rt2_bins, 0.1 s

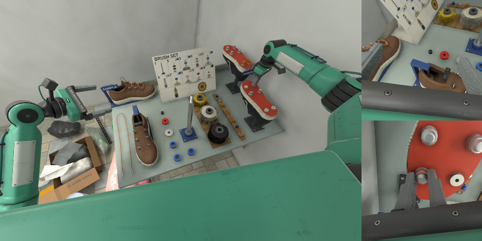R 684 -565 194, 1 0 -100, -47 88 -1, 17. L 550 230 353, 55 -71 -44, -83 -47 -29, 110. Base. Camera 125 -14 765, 54 -10 -83, -18 -98 0

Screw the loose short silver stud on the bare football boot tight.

0 128 128 128 129 128 81 255 128 128 128 128 128 128 0 128 128 128
